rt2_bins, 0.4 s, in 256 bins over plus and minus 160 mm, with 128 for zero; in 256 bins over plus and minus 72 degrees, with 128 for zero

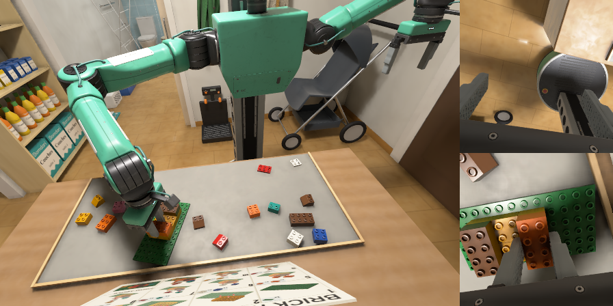R 609 -427 55, 1 1 -100, 94 -35 1, 30. L 396 370 319, 0 0 -100, 0 -100 0, 110. Base. Camera 954 -251 567, -76 9 -65, 17 98 -7

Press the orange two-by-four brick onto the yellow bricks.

0 128 128 136 128 128 128 157 129 127 128 128 128 128 0 128 128 128
